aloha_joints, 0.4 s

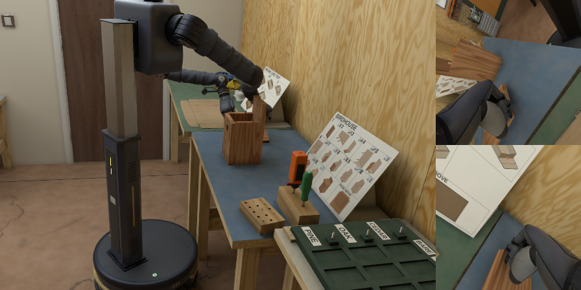R joints 56 19 -88 64 23 -67 96, 636 -150 68, 1 0 -100, 86 -51 1, 0, tips 21 44 80, 16 52 126, 6 43 75, -10 40 66, -22 38 59. L joints 37 9 -56 68 69 -70 -105, 478 -51 67, 30 -19 -93, 70 71 9, 0, tips 21 -44 80, 17 -48 125, 6 -43 74, -10 -40 66, -22 -39 60. Torso joints 859. Base. Camera -845 -1369 723, 64 67 -39, 74 -67 6
[0.642, 0.150, -0.974, 1.191, 1.204, -1.230, -1.831, 0.00, 0.021, -0.044, 0.080, 0.017, -0.048, 0.125, 0.006, -0.043, 0.074, -0.010, -0.040, 0.066, -0.022, -0.039, 0.060, 0.983, 0.330, -1.536, 1.111, 0.408, -1.166, 1.681, 0.00, 0.021, 0.044, 0.080, 0.016, 0.052, 0.126, 0.006, 0.043, 0.075, -0.010, 0.040, 0.066, -0.022, 0.038, 0.059, 0.859, 0.000, 0.000, 0.000]

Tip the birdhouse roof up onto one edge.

[0.660, 0.138, -0.988, 1.332, 1.163, -1.277, -1.671, 0.00, 0.021, -0.044, 0.081, 0.017, -0.048, 0.124, 0.006, -0.044, 0.075, -0.010, -0.040, 0.066, -0.022, -0.039, 0.060, 1.028, 0.480, -1.533, 1.352, 0.451, -1.263, 1.682, 0.00, 0.022, 0.044, 0.080, 0.017, 0.044, 0.124, 0.006, 0.044, 0.075, -0.010, 0.040, 0.067, -0.022, 0.038, 0.059, 0.860, 0.000, 0.000, 0.000]
